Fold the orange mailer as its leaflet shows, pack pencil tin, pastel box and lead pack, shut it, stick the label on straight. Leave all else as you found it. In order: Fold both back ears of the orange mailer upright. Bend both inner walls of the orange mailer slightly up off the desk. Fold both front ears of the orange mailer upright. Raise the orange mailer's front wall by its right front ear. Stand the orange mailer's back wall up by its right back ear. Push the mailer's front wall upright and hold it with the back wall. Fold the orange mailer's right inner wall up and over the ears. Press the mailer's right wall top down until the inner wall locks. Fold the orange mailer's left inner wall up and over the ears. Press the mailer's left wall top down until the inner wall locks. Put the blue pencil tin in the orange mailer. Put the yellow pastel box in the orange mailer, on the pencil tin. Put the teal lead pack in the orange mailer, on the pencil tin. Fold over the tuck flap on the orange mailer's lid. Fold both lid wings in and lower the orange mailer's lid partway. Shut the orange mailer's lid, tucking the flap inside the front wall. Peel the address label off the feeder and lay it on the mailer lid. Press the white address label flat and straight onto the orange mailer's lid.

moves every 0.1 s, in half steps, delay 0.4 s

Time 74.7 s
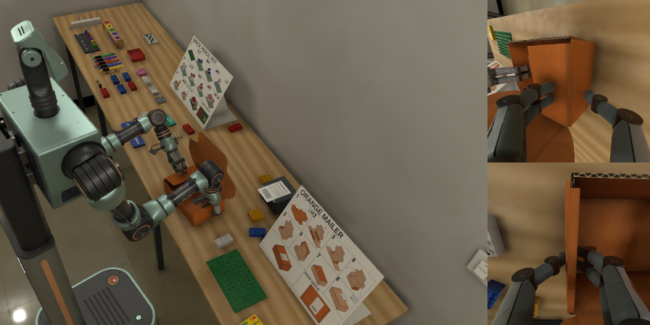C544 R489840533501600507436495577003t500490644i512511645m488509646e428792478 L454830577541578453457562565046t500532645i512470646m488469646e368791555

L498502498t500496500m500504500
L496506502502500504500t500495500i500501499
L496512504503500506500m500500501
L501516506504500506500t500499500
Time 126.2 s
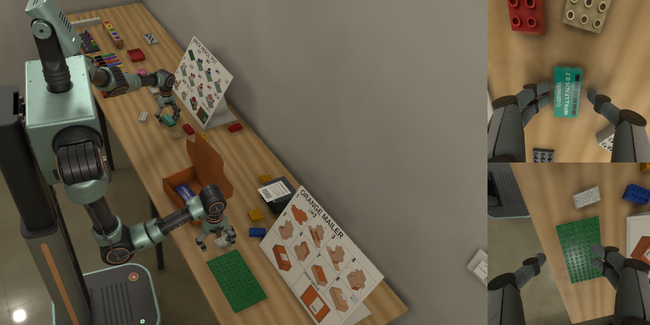C544 R496814476507600502594493533068t500457645i512542647m488542647e422780448 L428845681500600500419500441053t500536645i512466647m488465647e387754621

L498498498t500489497i500508498m500508498
Lt500490497
Lt500489497i500509498m500509498
hold
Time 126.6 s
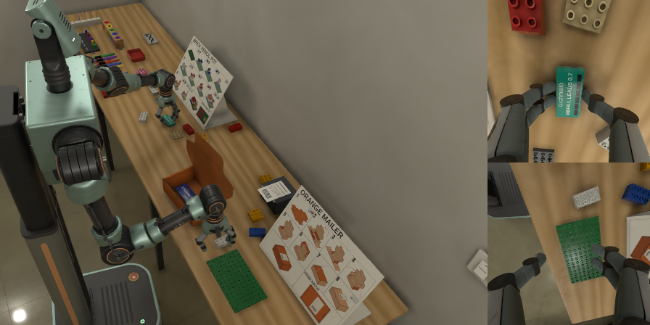C544 R496814476507600502594493533068t500457645i512542647m488542647e422780448 L428845681500600500419500441037t500527646i512473647m488473647e387754621

Lm500509498
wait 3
L498474498
L498448498
L498424498
L497410494
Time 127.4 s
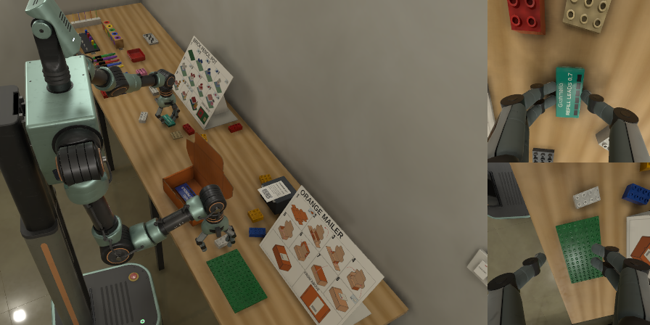C544 R496814476507600502594493533068t500457645i512542647m488542647e422780448 L428845681500600500419500441035t500526645i512474646m488474647e387754621

L498406482500502498500
L499418462500504498500
L499442436500506498500
L499470414500508498500
